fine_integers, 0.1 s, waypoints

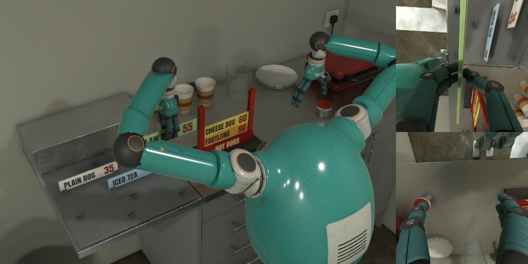R 328 -328 186, 0 0 -100, 0 100 0, 126, tips 0 -75 146, 12 74 147, -12 74 147. L 328 302 258, -3 1 -100, 100 0 -3, 0, tips 0 8 145, 12 -9 147, -12 -9 146. Base. Camera -779 887 1199, 68 -43 -60, -53 -85 0
32846,-32844,18574,-27,31413,3,12610,0,-7491,14558,1152,7365,14673,-1151,7365,14673,32820,30241,25760,-22063,-22031,230,0,0,765,14514,1151,-930,14656,-1152,-932,14646,0,0,0

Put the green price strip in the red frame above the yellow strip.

32859,-32874,18607,2,31401,2,12610,0,-7487,14560,1152,7360,14675,-1151,7360,14675,34952,23644,28837,-22259,-22052,-79,0,0,-1435,13305,1151,960,13774,-1152,818,13793,-62,-19,-2
